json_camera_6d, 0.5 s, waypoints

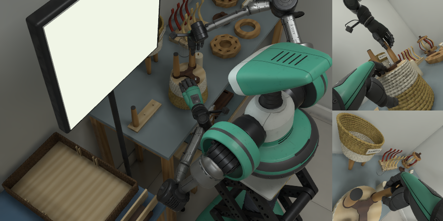R 114 -261 1814, 4 63 78, -7 -77 63, 16, tips 15 32 124, 22 64 125, 3 62 125, -12 58 122, -28 61 110. L 113 -85 1836, -15 -17 97, 27 94 21, 78, tips 15 0 124, 21 -94 126, 4 -94 125, -12 -94 121, -28 -95 107. Base. Camera 1506, -4 -62 -78
{"right": {"position": [0.114, -0.261, 1.814], "rotation": [-0.997, 0.076, -0.013, -0.067, -0.773, 0.631], "gripper": 0.016, "thumb": [0.015, 0.032, 0.124], "index": [0.022, 0.064, 0.125], "middle": [0.003, 0.062, 0.125], "ring": [-0.012, 0.058, 0.122], "little": [-0.028, 0.061, 0.110]}, "left": {"position": [0.113, -0.085, 1.836], "rotation": [0.952, -0.292, 0.093, 0.269, 0.941, 0.207], "gripper": 0.078, "thumb": [0.015, 0.000, 0.124], "index": [0.021, -0.094, 0.126], "middle": [0.004, -0.094, 0.125], "ring": [-0.012, -0.094, 0.121], "little": [-0.028, -0.095, 0.107]}, "base": [0.000, 0.000, 0.000]}

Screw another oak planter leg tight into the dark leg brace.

{"right": {"position": [0.114, -0.264, 1.817], "rotation": [-0.501, -0.658, 0.563, 0.864, -0.420, 0.278], "gripper": 0.001, "thumb": [0.020, 0.056, 0.114], "index": [0.020, 0.048, 0.120], "middle": [0.004, 0.055, 0.122], "ring": [-0.012, 0.058, 0.122], "little": [-0.028, 0.061, 0.110]}, "left": {"position": [0.113, -0.081, 1.841], "rotation": [0.952, -0.293, 0.088, 0.273, 0.943, 0.188], "gripper": 0.063, "thumb": [0.015, 0.000, 0.125], "index": [0.022, -0.092, 0.125], "middle": [0.004, -0.082, 0.125], "ring": [-0.012, -0.094, 0.121], "little": [-0.028, -0.095, 0.107]}, "base": [0.000, 0.000, 0.000]}
